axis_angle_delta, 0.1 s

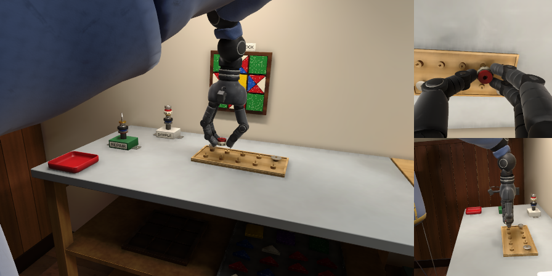R 746 2 73, -2 3 -100, -32 95 4, 22, tips 0 -22 176, 15 23 178, -15 23 178. Camera 105 -457 331, 74 60 -31, 64 -77 3

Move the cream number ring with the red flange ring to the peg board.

position: 0.0 -0.1 -1.4; rotation: -0.64 -0.77 0.05 0.2; gripper: 0.7; thumb: 0.0 0.7 -0.3; index: 0.0 -0.6 -0.2; middle: 0.0 -0.7 -0.2
